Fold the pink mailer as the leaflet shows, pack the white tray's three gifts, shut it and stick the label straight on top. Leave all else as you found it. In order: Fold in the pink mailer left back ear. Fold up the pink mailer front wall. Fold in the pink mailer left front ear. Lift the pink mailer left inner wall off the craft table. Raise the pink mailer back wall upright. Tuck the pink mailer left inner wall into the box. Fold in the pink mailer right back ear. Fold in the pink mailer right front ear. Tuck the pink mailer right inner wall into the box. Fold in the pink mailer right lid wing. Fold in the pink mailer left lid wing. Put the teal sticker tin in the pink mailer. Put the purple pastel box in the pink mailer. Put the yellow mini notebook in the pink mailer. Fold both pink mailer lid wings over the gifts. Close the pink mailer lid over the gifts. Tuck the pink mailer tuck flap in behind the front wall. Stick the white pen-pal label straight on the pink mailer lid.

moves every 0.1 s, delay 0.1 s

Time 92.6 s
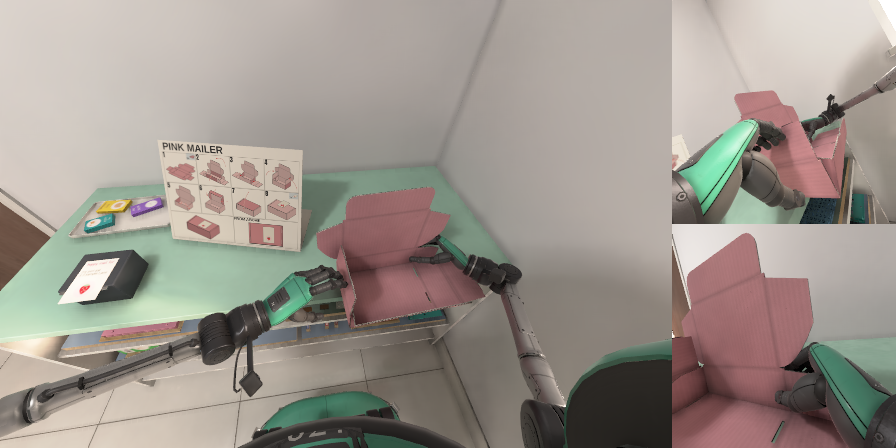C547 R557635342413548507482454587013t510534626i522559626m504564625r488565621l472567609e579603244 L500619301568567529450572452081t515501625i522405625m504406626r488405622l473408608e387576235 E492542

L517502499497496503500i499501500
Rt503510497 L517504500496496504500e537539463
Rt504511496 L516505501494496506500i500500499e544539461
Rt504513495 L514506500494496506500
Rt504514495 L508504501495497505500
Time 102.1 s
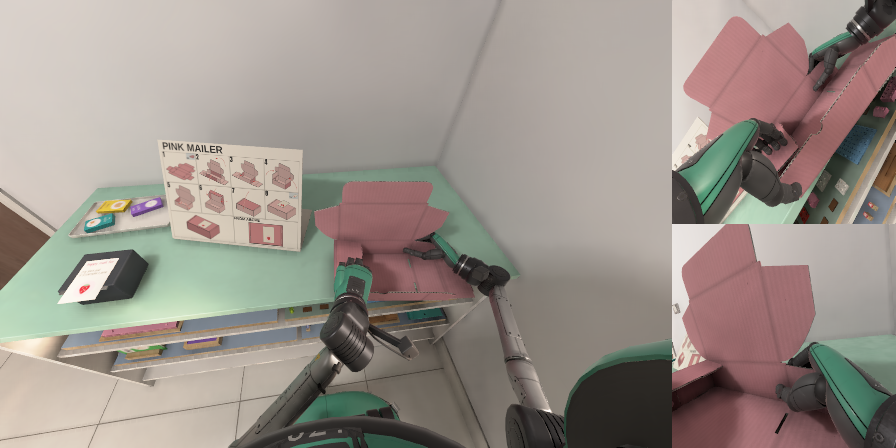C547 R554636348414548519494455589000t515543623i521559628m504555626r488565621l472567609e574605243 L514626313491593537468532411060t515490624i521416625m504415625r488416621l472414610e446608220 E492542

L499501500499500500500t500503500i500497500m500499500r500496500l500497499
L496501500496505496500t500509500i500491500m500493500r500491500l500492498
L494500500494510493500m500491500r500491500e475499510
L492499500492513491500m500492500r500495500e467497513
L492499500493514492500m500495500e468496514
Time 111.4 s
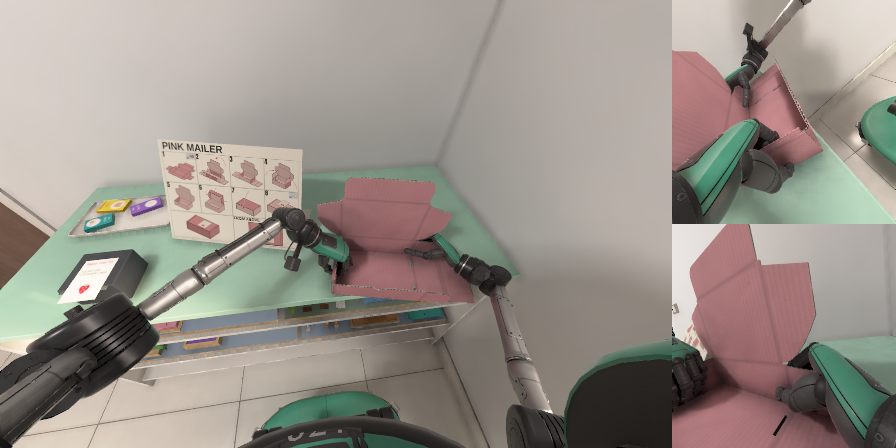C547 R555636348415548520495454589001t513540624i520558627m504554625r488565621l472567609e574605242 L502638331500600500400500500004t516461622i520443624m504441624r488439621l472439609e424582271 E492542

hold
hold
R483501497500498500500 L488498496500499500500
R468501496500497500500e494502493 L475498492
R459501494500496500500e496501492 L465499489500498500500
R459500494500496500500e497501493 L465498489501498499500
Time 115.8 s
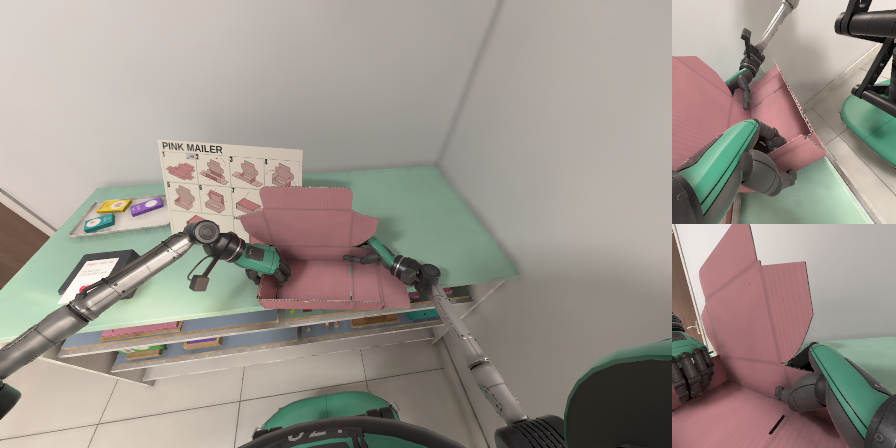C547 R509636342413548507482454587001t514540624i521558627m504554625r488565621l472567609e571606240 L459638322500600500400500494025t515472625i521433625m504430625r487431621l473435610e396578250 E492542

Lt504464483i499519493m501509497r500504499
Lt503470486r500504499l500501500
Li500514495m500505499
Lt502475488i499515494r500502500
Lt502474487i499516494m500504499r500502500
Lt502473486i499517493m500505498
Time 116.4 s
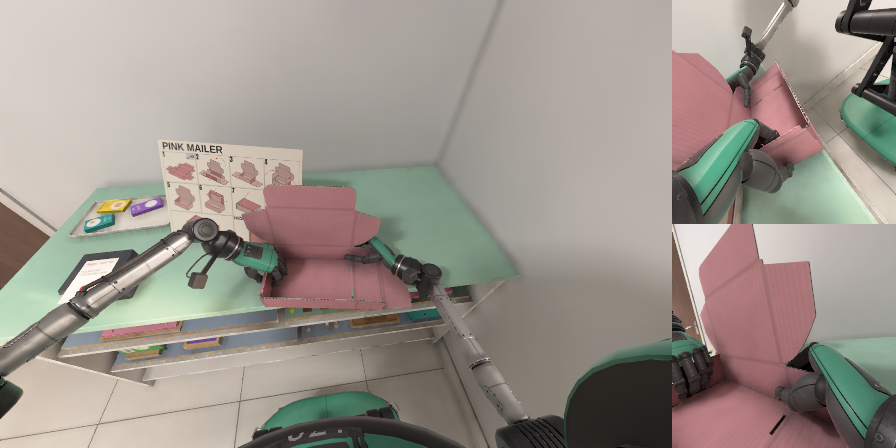C547 R510636343413548508482454587001t514540624i520558627m504554625r488565621l472567609e571606240 L458638322499600500400499494005t517460622i520442624m504439623r487437620l473437609e396578251 E492542

Lr500502500
Lt502472486i499517493m500505498l500501500
Lr500502500
Lt501472486
Re511497503
Re522494506 Lr501503499l500501500
Re527491509
Re525490510
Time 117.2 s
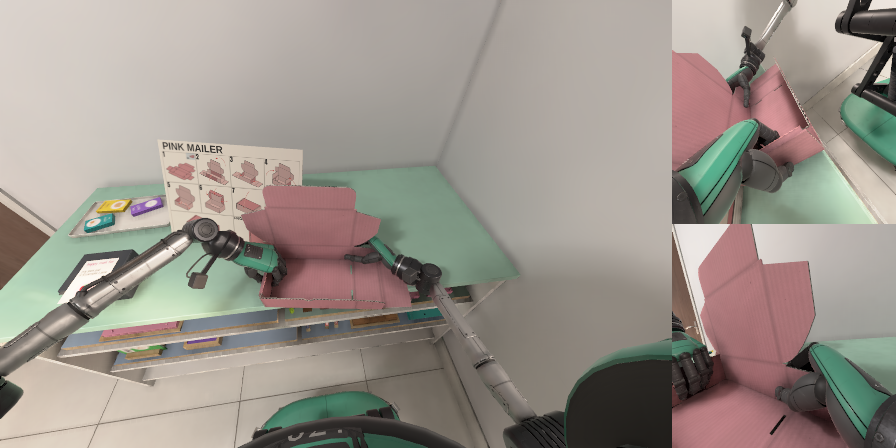C547 R510636343413548508482454587001t514540624i520558627m504554625r488565621l472567609e575605241 L458638322499600500400499494004t516460622i521442624m504440623r488438621l473437609e396578251 E492542

Rt499503499i500493498e522490510 L502499501500501499500
Rt500501499i500498499 L502500501500502499500
R497500498t500499500i500501500l500501500 L502501501500503499500
Rt500499500i500501500m500502500r500502500l500502500 L503501500500503500500
R498499499t500498500i500501500m500503500r500503500l500503500 L502502500500503500500t500473487m501506498l500501500
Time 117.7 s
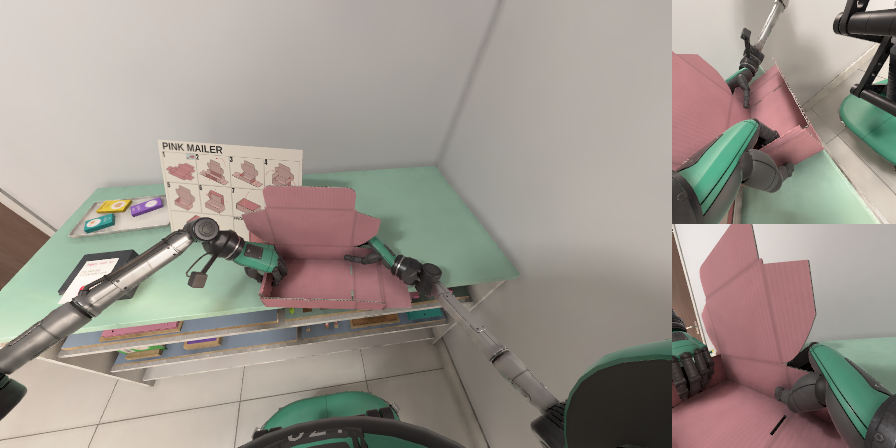C547 R510636342413548507482454587003t514539624i520560627m504554625r488565621l473567609e584601244 L458638323500600500400500496004t516460622i521442624m504440623r488439620l473438609e396578252 E492542

Rt500498500i500502500m500503500r500503500l500503500 L501501500
R500498499499500501500t500495500i500506499m500506500r500506500l500505500
R506496499493502503500t501489500i500511498m500511500r500511500l500510500
R512494498486503505500t501485500i500512498m500514500r500513500l501511500
R516493497482504506500t501482500i500513499m500515501r500515501l500516499
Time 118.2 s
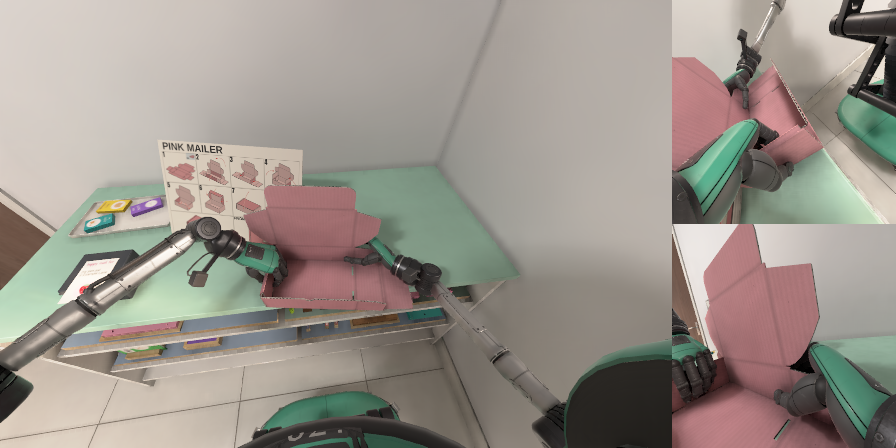C547 R510635342412547506483456588016t514533624i520566626m504562625r488573621l472575609e585601244 L459639323500600500400500499004t516460622i521442624m505440623r488439620l473438609e397578252 E492542

R517493497482504507500t500482500i500513500m500517501r500517500l500516498e526485501
R517493498482504507500t500482500i501515500m500518500r500518500l499516496e526484502
R517494498482504507500t500485500i501513500m500515500r500513499l500511496e525484503
R517494497482504506500m500508500r500507500l500505498 Lt500474487m500507496l500502500
R520494498483505505500r500501500l500501500
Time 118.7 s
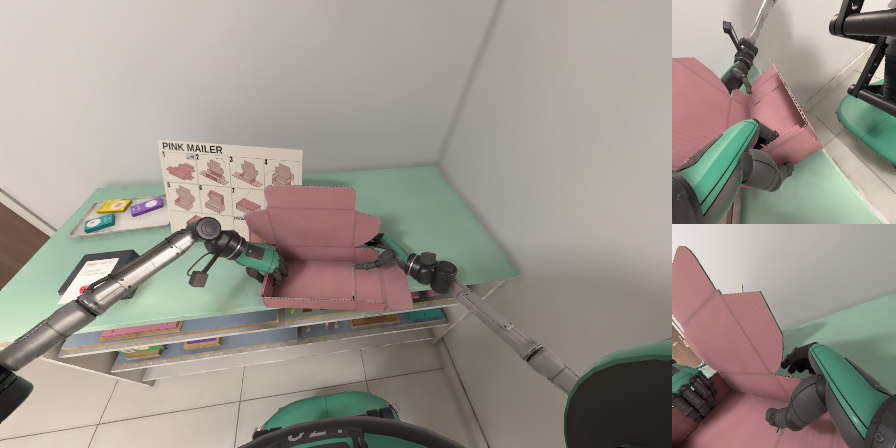C547 R518631341407537500493484599068t515506624i521589626m504589625r487599622l472599605e597594245 L459639322500600500400500499004t516460622i521442624m505440623r488439620l473438609e397578252 E492542

R530497501487507498500r500498500l500498501
R539501502492507490500r500496500l500497501
R537497495498505483500r500496500l500497502
R526490485503503480500r500496500l500497502 Lt499475488l500502499
R508481473509498479500r500496500l500496502
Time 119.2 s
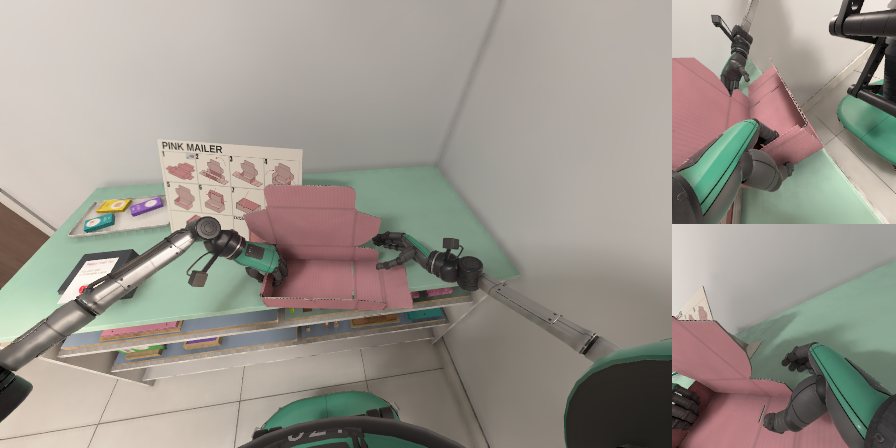C547 R534630340411545502504503600075t515501624i521592626m504592626r487597622l472597606e613578246 L459638322500600500400500499004t516460623i521442624m505440623r488439620l473439609e397578252 E492542

R496475464514494478500r500496500l500497501e528424519
R488473460516493478500e517435515
R483476460515495477500e510457504 Lt499473487i499519492m500508497l501501500
R471482462513496479500
R459489465511497480500
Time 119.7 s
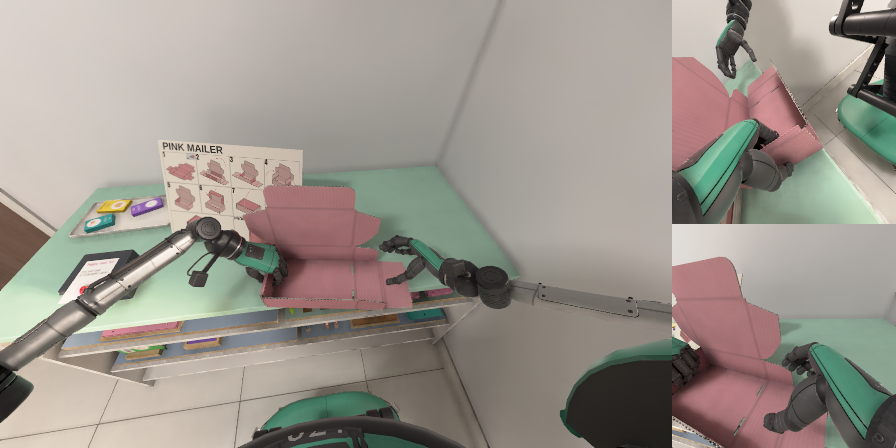C547 R533620324433573512496480598075t515501624i521592626m504592626r487592622l473590609e626547252 L459639323500600500400500499004t515460623i520442624m505441623r488439620l473439609e397578252 E492542

R450493470510498482500
R447496473509499483500
R446497474510500483500 Li503520491m500508496
R446497474510500483500
R446496473510500483500 Lt501473487i500519492r499502499l499500500
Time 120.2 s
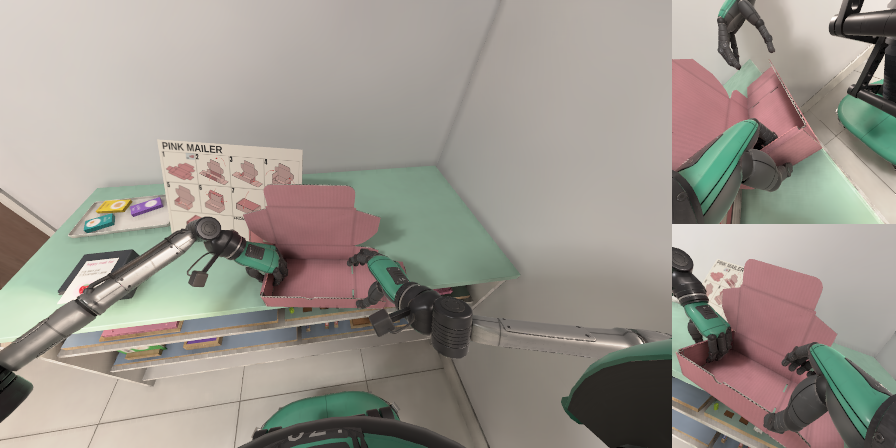C547 R511616309458587525485466593075t515501624i521592626m504592626r487592622l473590609e617566258 L459638322500600500400500499004t514460623i520442625m504441623r488440620l473440609e397578252 E492542

R446496473509500484500 Li494514494
R446498476509500485500
R446501481508500487500 Lt503472486i495514494l501502500
R447506489506500490500 Li497516493m501508496
R447513498503500494500
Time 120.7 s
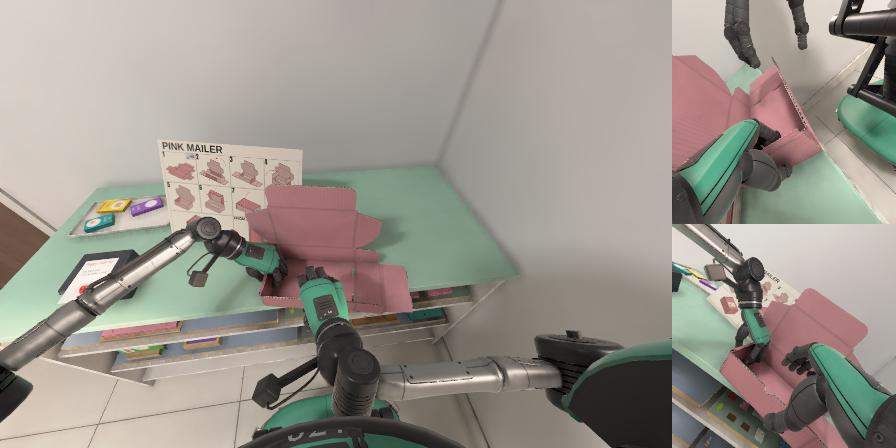C547 R485615298482590539475458587075t515501624i521592626m504592626r487592622l473590609e585595264 L459638322500600500400500499004t513461623i522443625m504441623r487439620l472439609e397578252 E492542

R448518506
R448520510500500500500
R461516509 Lt505473487i498517493l500502499
R481508505
hold
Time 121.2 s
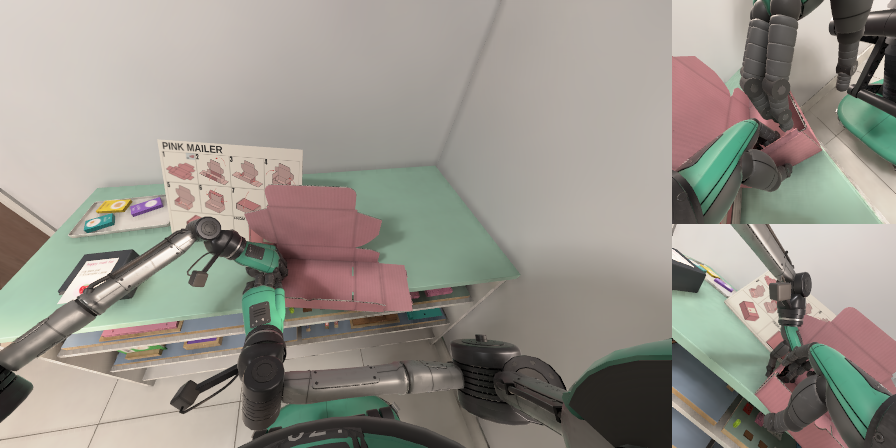C547 R460623299488590542473457586075t515501624i521592626m504592626r487592622l473590609e558601264 L459638322500600500400500499004t513461623i522443625m504441623r487439620l473439609e397578252 E492542

hold
hold
hold
R499501501
R499507502500502500500 Lt506473487i499518492
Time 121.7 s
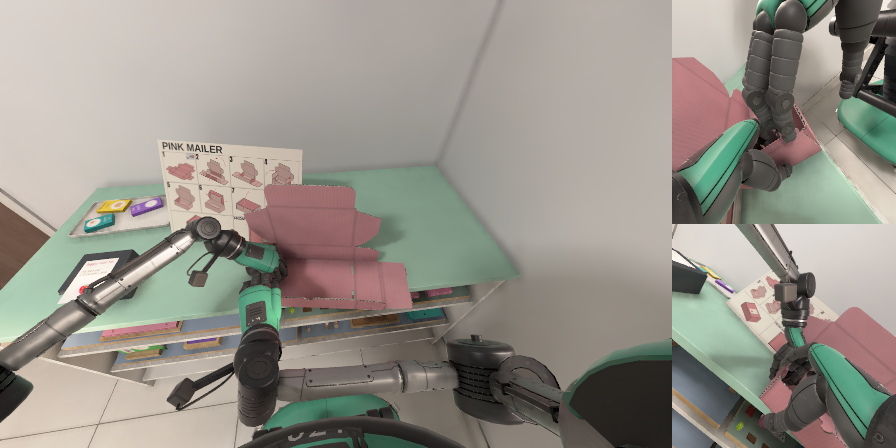C547 R459624300487590542473456586075t515501624i521592626m504592626r487592622l473590609e558601264 L459638323500600500400500499004t513461623i521443625m504441623r487440620l472440609e397578252 E492542

R500513503500503500500
R500514502
R500513501
R501514500 Lt507471487i498519492m501510495
R501516501
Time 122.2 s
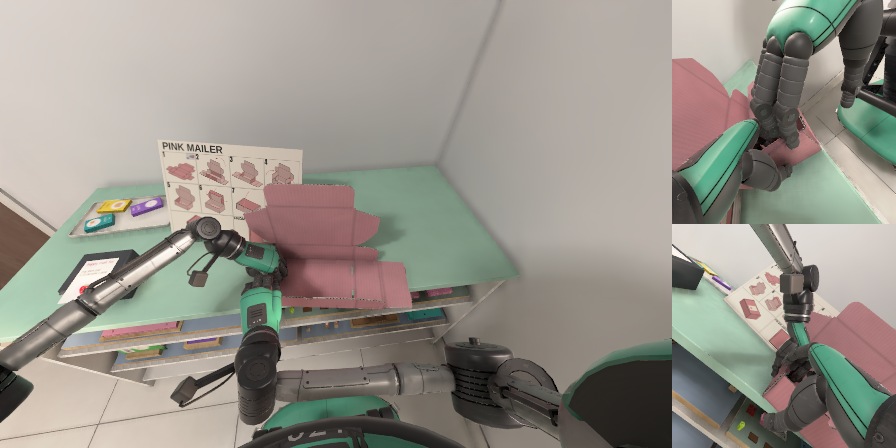C547 R458627301487589543475455586076t515501624i521592626m503594625r487592622l473590609e557602264 L459639323500600500400500499004t513461623i521443625m504441623r487440620l472440609e397578253 E492542

R501515502m501496502
Rm501493502 Lt509470486i503519492
Rm501491503
Rm501490503
Rm500489503
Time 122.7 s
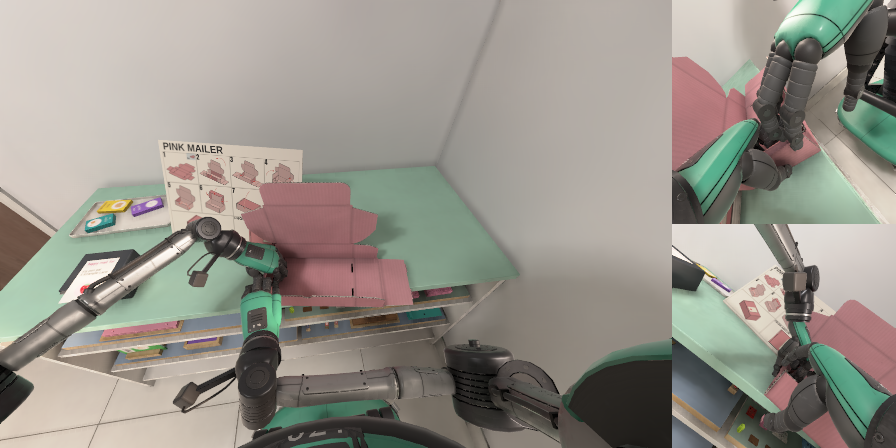C547 R458629301487588546476452585078t515501624i521592626m504598623r487592622l473590609e557602263 L459638323500600500400500499004t512462624i516444625m505443622r487441620l473441609e397578253 E492542

R502513503m500488503 Lt505484494i502511496m500504498r500500501
Rm500487503 Lt499500500i499500500m500501500r500499500
R502514503m500486503 Lt500501500i499499500m500499500l500499500
Rm500485503 Lt500501500i499498500m500498500r500498500l500498500
R502515503m501484503 Lt501501500m500498500r500497500l500497500
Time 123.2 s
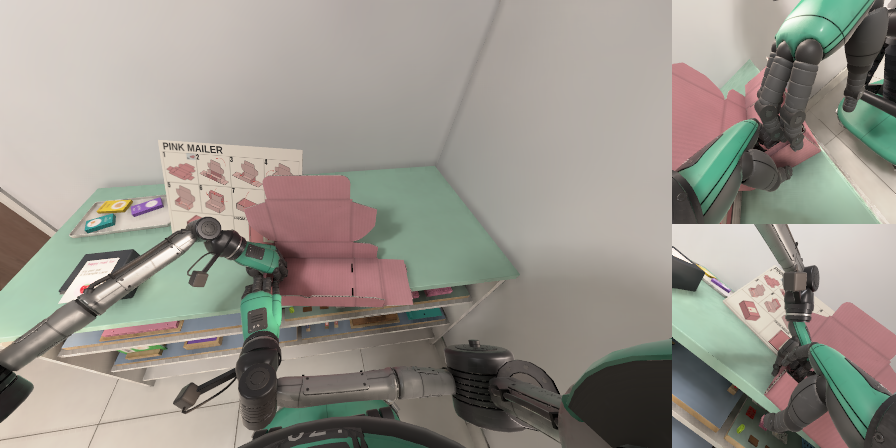C547 R458629301487588546476452584078t515501624i521592626m504597624r487592622l473590609e557602263 L459638323500600500400500499007t511464624i516443625m505442623r487440620l473441608e397578253 E492542

R501516504m501483503 Li499498500m500498500l500497500
Lt501501500m501500500r500500499
Rm500482502 Lt501501499m500502500r500502500
Rm500481501 Lm500504500r500503500
Rm500480501
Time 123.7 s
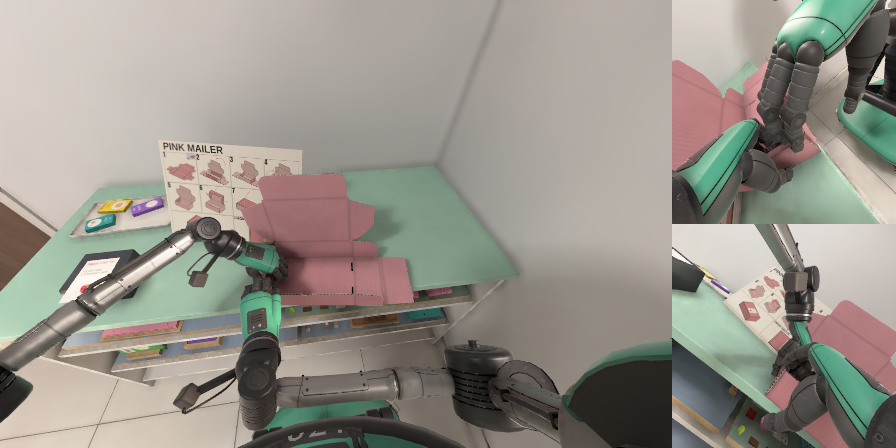C547 R458629301486587547476451584078t515501624i521592626m505596626r487592622l473590609e557602263 L459638323500600500400500499011t512466624i516441625m505440623r487438619l473437609e397578253 E492542

Rm500480501 Lr500502500
R503516503m500479500 Lt501502500i501497500m500501500r500500501
Lt502502501i503496501m500498501r500498501l500499500
Rm500478500 Lm500497502r500497501
Rm500478500 Li503497501l500499501
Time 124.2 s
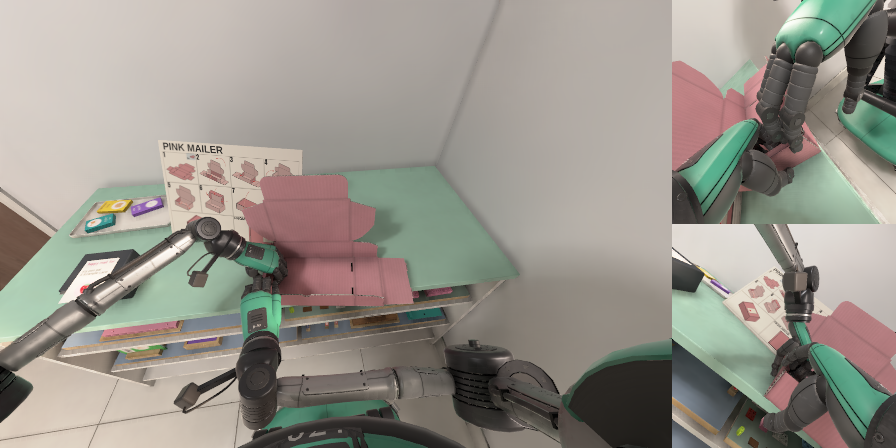C547 R458629301486587547476451584077t515501624i521592626m504595625r487592622l473590609e557602263 L459638323500600500400500499012t513468624i517440625m505441624r487440620l473437609e397578253 E492542

Rm500477500 L499501502t501500500i502499500
L499501503m499499500r500499501
Rm500476500 Li501500500
Rm501476499
Rm501475499
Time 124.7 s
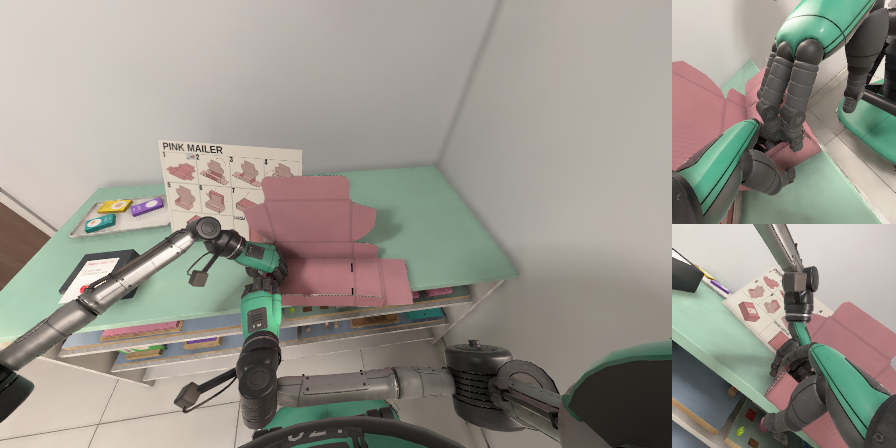C547 R458629301486587547476451584077t515501624i521592626m503595625r487592622l473590609e557602263 L459638323500600500400500499015t514468624i521438625m504438625r487437622l473436610e397578253 E492542

hold
R503514502t500503500i500498500m500485500r500497500l499498501
R503501502t500505500i500496500m500491501r500495500l499496501
R504486503t500505500i500496500m500494501r500495500
R510476502495499499500t500505500i500496500m501494500r500495500e508496508
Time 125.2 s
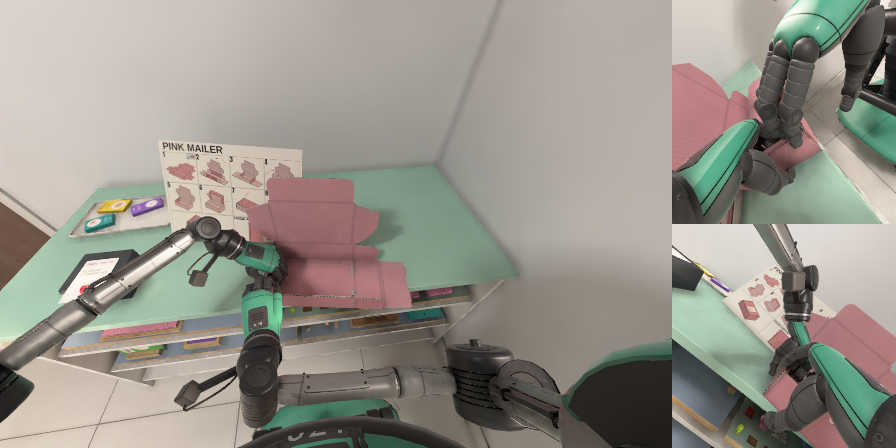C547 R459628301487588545476453585071t515505624i521589626m504593625r488589622l472587610e557602263 L459638323500600500400500499016t515468624i521438625m504438625r487437622l473436610e397578253 E492542

R519472498t500504500i500496500m500495500r500497500 L500500500
R531477493t500505500i500498500m500499500
R540482490t501514500i500493500m500496500
R545485489t500503500i500498500m500499500
R542487489500500499500t500496500i500501500m500499500
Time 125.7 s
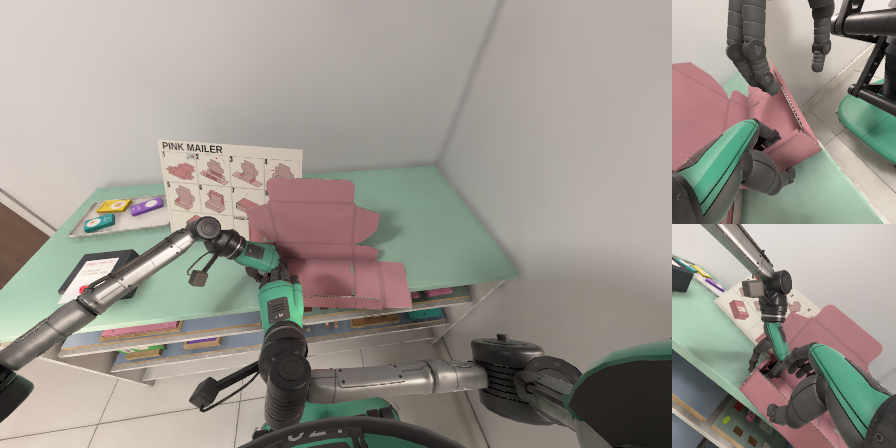C547 R472617299487590542475456586053t515516624i521582626m504585625r488585622l472587610e567600264 L459638323500600500400500499016t515468624i521438625m504438625r487437622l473436610e397578253 E492542

R527492493i500503500
R511497497
R501500500
hold
hold
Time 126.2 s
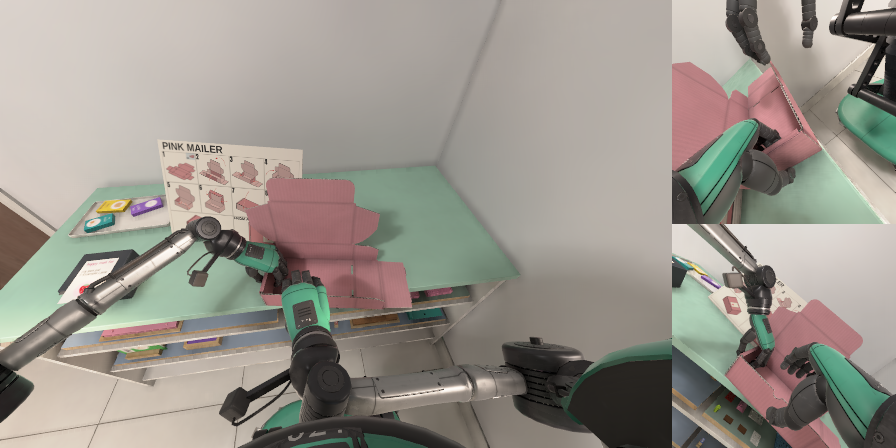C547 R482614296488590542474456586060t515510624i521584626m504585625r488585622l472587610e578598263 L459639323500600500400500499016t515468624i521438625m504438625r487437622l473436610e397578253 E492542

R500499501500500501500
R500497504501501503500
R499493510502503507500
R499487517504504512500e506500494
R501480524506506518500e509501489
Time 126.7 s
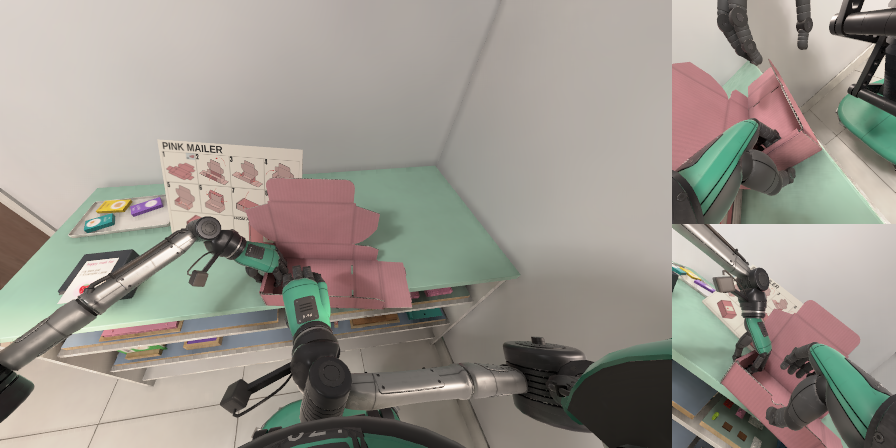C547 R481612299483588544479453586060t515509624i521584626m504585625r488585622l472587610e579598263 L459639323500600500400500499016t515468624i521438625m504438625r487437622l473436610e397578253 E492542

R504474531509507522500e512501485
R508468536511507525500e513501483
R513463539513505527500e516500480
R520460538516504528500e519499478
R526458536518501526500e520497476
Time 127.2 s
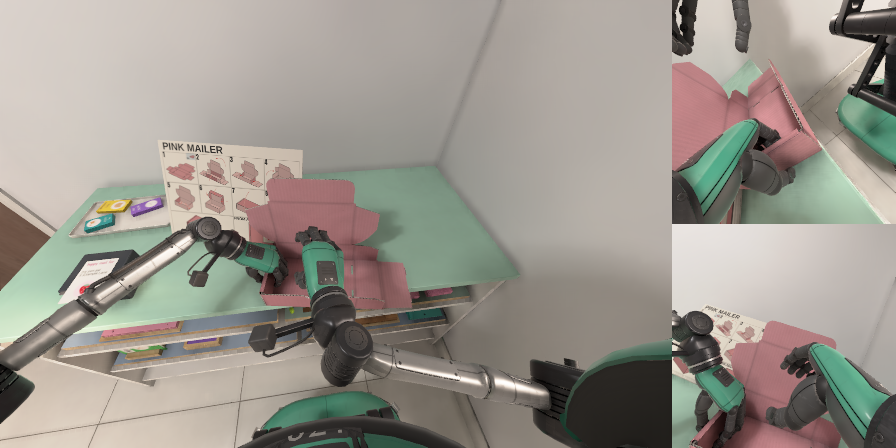C547 R484596317456567560510437577060t515509624i521584626m504585626r488585622l472587610e584598256 L459639323500600500400500499016t515468624i521438625m504438625r487437622l473436610e397578253 E492542

R530458531519498523500e521495474
R532460524519493519500e522493473
R532466516518489514500e522491472
R530475508515486508500e523489472
R528486502510483502500e522486473
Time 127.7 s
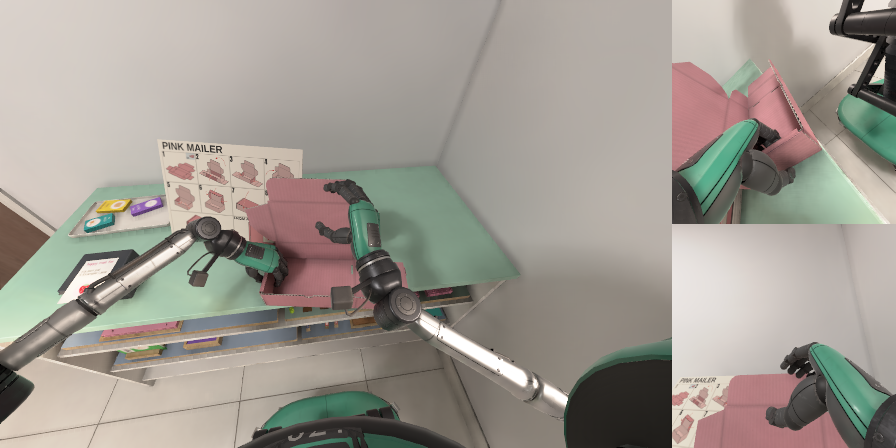C547 R498576330433529569527423558060t515509624i521584626m504585626r488585622l472587610e595595243 L459639323500600500400500499016t515468624i521438625m504438625r487437622l473436610e397578253 E492542

R526498498505482495500e522484475
R526510496499482490500e521482477
R527519494494484486500e520481479
R529527494488487483500e519480481
R532532495485491480500e518479484
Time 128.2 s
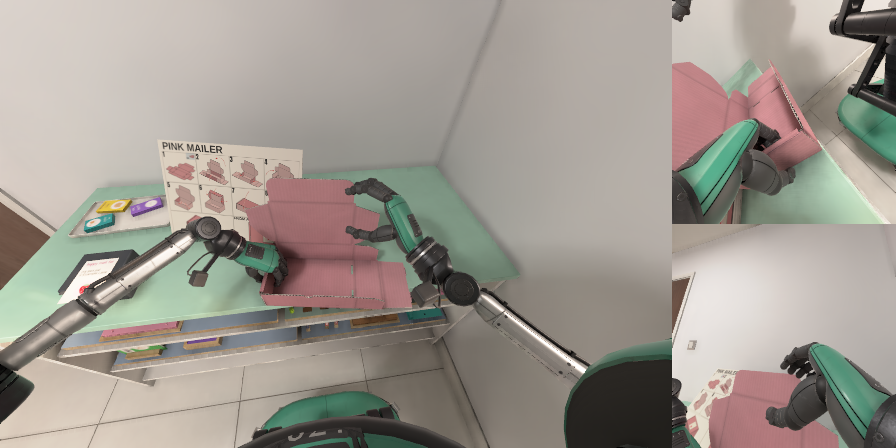C547 R511579328420538547498421561060t515509624i521584626m504585626r488585622l472587610e606587231 L459639323500600500400500499016t515468624i521438625m504438625r487437622l473436610e397578253 E492542

R536533497483495480500e515480486
R539532498482499481500e513482488
R539528499483502483500e511484490
R537523500485504484500e509486493
R532517500488505487500e507488494
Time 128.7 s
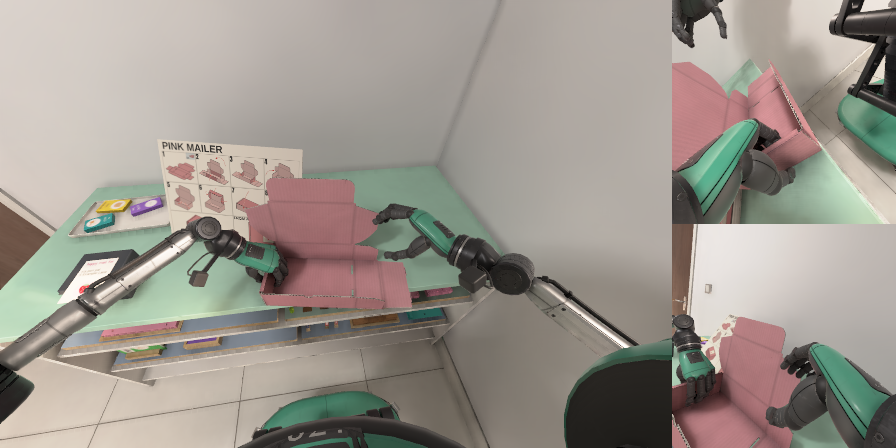C547 R530596325436572526474447581060t515509624i521584626m504585626r488585622l472587610e614577225 L459639323500600500400500499016t515468624i521438625m504438625r487437622l473436610e397578253 E492542

R526512500491505489500
R518508500494503493500
R510503500497502496500
hold
hold
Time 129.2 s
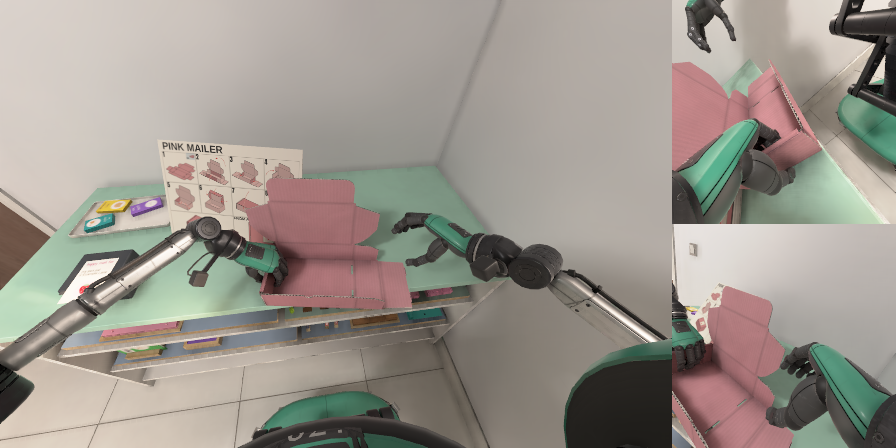C547 R541601325448583521473461588060t515509624i521584626m504585626r488585622l472587610e617573223 L459639323500600500400500499016t515468624i521438625m504438625r487437622l473436610e397578253 E492542

hold
R500512508494502502500t500505500i500496500m500495500r500496500l500497500 L500498500500502500500t500505500i500495500m500495500r500496500l500495500
R502524517489504504500i500490500m500490500r500490500l500491500 L499496500500503500500t500511500i500490500m500490500r500490500l500491500
R503531523486505506500t500505500i500494500m500495500r500495500l500491499 L499492501500503500500t501515500i500485500m500485500r501490500l500487500
R503531523486506506500t500504500i500495500m500495500r500495500l500498499 L499487501500502500500t501517500i500484500m500484500r501485500l500486500
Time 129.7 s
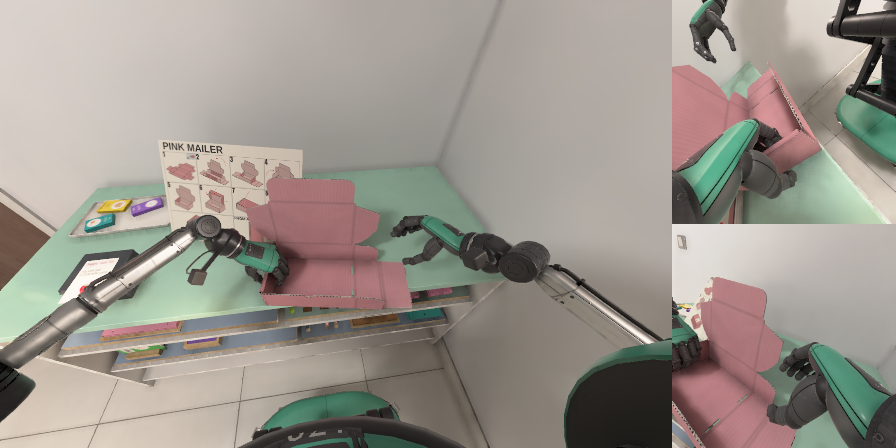C547 R541607329446583514477469592049t515513624i521578626m504578626r488578622l472580610e616575227 L459638323500600500400500501030t515476624i521430625m504431625r487430622l473429610e397578253 E492542

R503531522486506505500t500504500i500497500r500497500l500499500 L500475501t500517500i500483500m500483500r500483500l500483499
R503531521487506505500t500504500 L500464500t500512500r500486500l500487499e491487503
R503530521487506505500i500497500m500498500 L500458500e490484504
R502530520487505505500t500509499i500495499m500497499 L501461500500498500500r500497500
R498527515490504504500t500501500i500501500m500500499 L508474501500488500500
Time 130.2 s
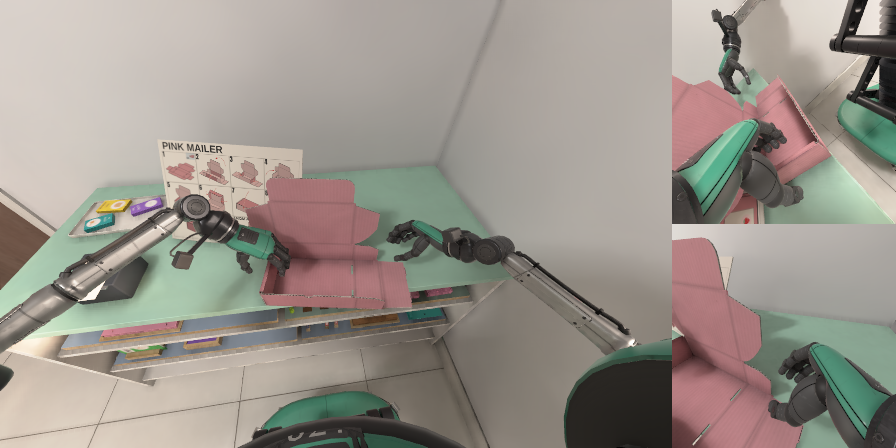C547 R542623339438579500488491599040t515519624i521573626m504574626r488575622l472577609e612581239 L458623323500600500400500503069t515495624i521411626m504411625r488411622l473409609e394573254 E492542

R493524509494503502500i500502500m500501500 L513489502500477500500
R489520503 L517497502499471500500
R487516500500501500500 L518497503500469500500
R486512499 L518498503500468500500
R486509499 L519499503500468500500
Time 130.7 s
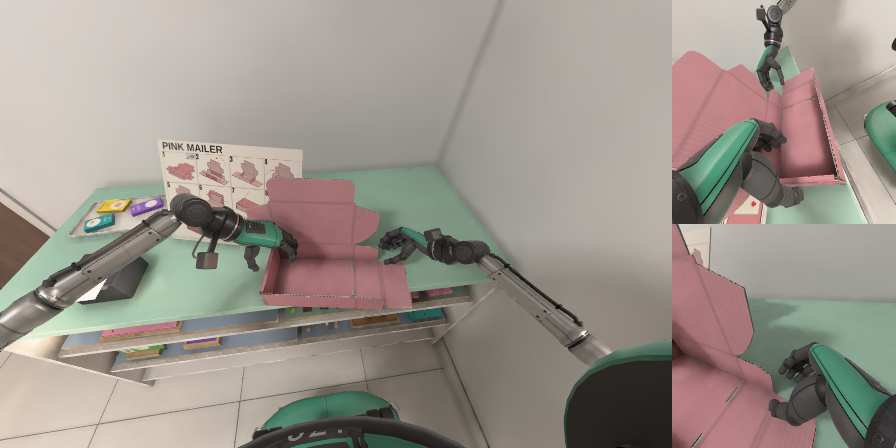C547 R537634342436577496491498600040t515520624i521574625m504575625r488575622l472577609e606587244 L466617324499600500408499461070t515496624i521411626m504411625r488410622l473410609e392572252 E492542

R485504499 L519499503500469500500
R486501499 L518498503501471500500
R490499499 L511498502501481500500
hold
L500500500500498500500
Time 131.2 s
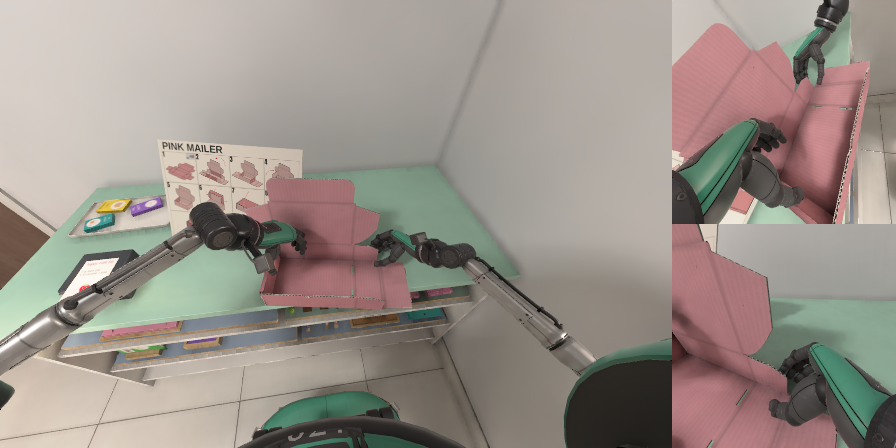C547 R531636342436577496491498600040t515520624i521574625m504575625r488575622l472577609e602590245 L473617326500600500433500426070t515496624i521411626m504411625r488410622l473410609e394576251 E492542

hold
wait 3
L500500499
R501500500 L500500498
hold
L500499499
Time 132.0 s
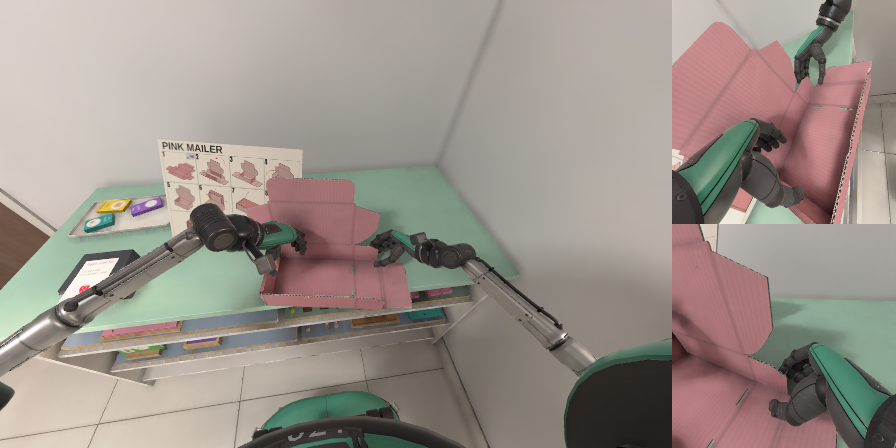C547 R531636342436577496491498600040t515520624i521574625m504575625r488575622l472577609e602590244 L473617325500600500434500425070t515496624i521411626m504411625r488410622l473410609e395576251 E492542

hold
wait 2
L500511500
L500525500
L500540499
L500547500
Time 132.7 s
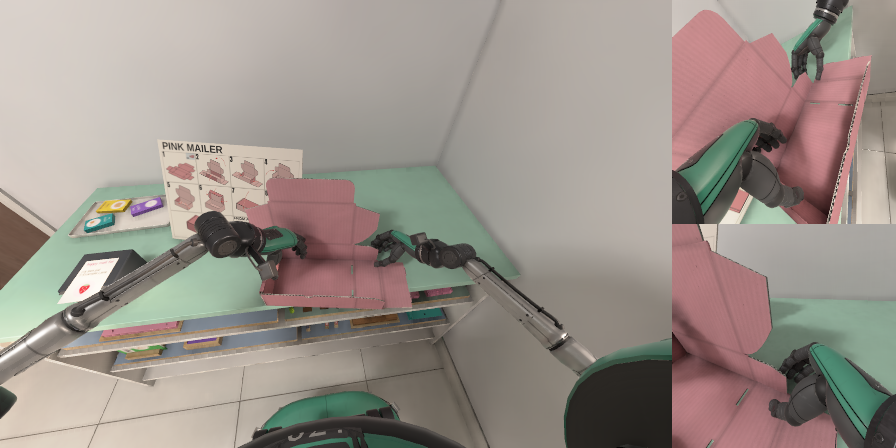C547 R531636342436577496491498600040t515520624i521574625m504575625r488575622l472577609e602590244 L473623325500600500434500425070t515496624i521411626m504411625r488410622l473410609e395578250 E492542

L500542500
L499532499
L500522500
R500500498 L500516500
R500499491499503499500 L500509500
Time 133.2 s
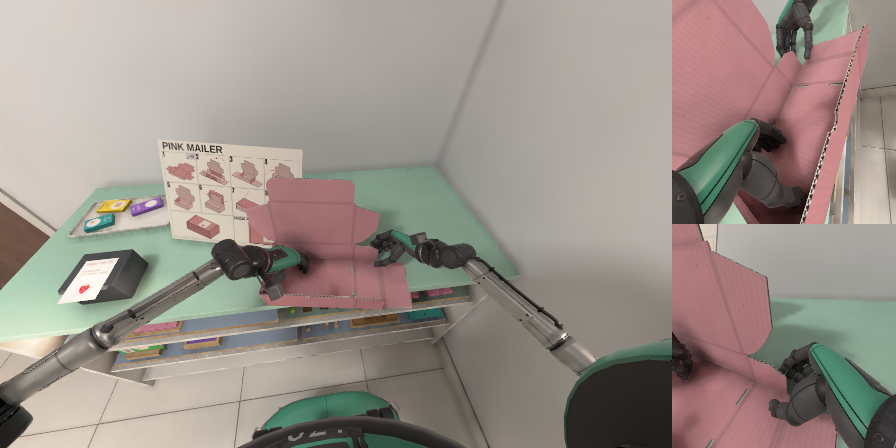C547 R531636342436577496491498600040t515520624i521574625m504575625r488575622l472577609e602590244 L473640326500600500433500425069t515496624i521411626m504412625r488410622l473410609e398583247 E492542

R499498484497506499500
R497497480496509498500 Lm501498501
R495498480495512497500 Li500498500
R491498481494514497500
R488498481493516497500 Lm500497501
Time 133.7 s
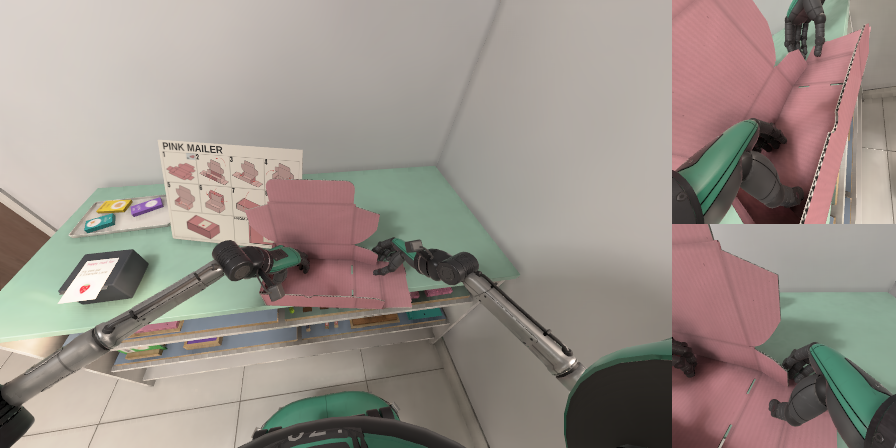C547 R530635334438579501506504600041t515520624i521576626m504575625r488575622l472577609e600592236 L473640326500600501434501425069t515496624i521412625m504412625r488410622l473410609e398583247 E492542

R486497483493517497500
R484497484493518498500i500497500 Li500498500
R482498486492519499500
R480498488492519500500 Li500497500m501496501
R477498491492518500500i499497499 Lt499501501
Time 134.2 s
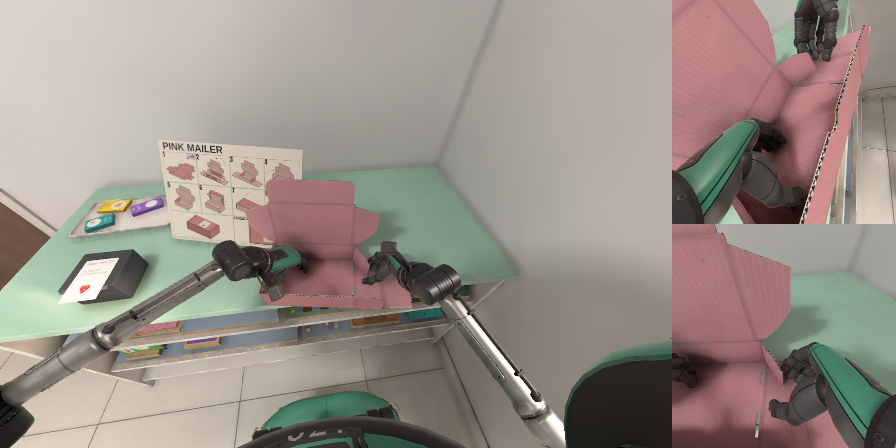C547 R523633326442581510537515592040t515519624i521575626m504575625r488575622l472577609e584601225 L473640326500600501434501425069t515495624i521411626m504412625r488410622l473410609e398583247 E492542

R475499494493517500500e465510501
R474499497494515501500e475508509 Lt499501500m500496501
R475499499495513501500e484506515 Lm500498501
R476499502497510500500e489505519 L499508498499501500500t500495500i500503500m500501500
R477499505498507500500i501499500e493503522 Lt500487500i500507500m500503500
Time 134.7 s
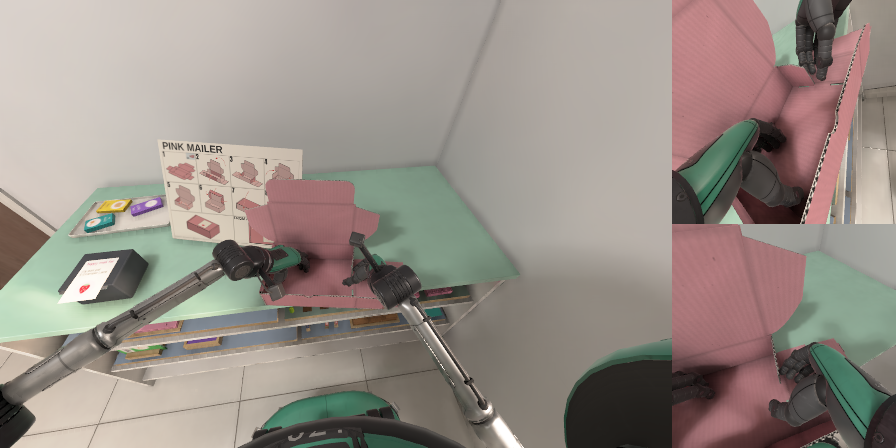C547 R512632324445582517560524577040t515519624i520573625m504575625r488575622l472577609e569606226 L473640326500600501434501425071t515496625i521409626m504412625r488410622l473410609e398583247 E492542

R479500508498505500500e495502524 Lt500486500i500508500
R482501510498505501500e496501525 Lt500489500i500505500m500502500
R485501512499505501500e498500525 Lt500492500i500503500m500501500
R488501513499504500500i500500501e499499525 Lt500496500i500501500
R490500513499503500500e498499522 Lt500498500m500500501
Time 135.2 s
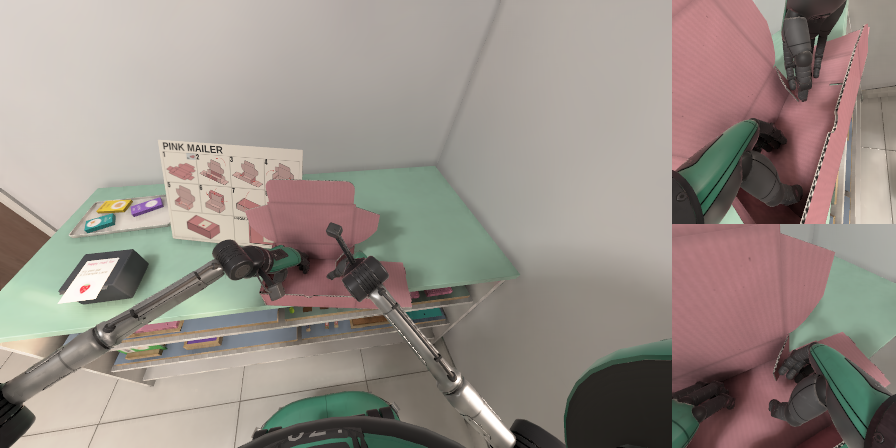C547 R502632328446582521567526570039t515519624i521573625m504575625r488575622l472577609e567607237 L473640326500600500433500426066t515493625i521413625m504412625r488410622l473410609e398583248 E492542

R491500512i500501501e497499519 Lt500499500i500500501
R493500511499501500500i500502500e496499514 Lt500499500i500499500m500499500
R495501510
Lt500501500
hold
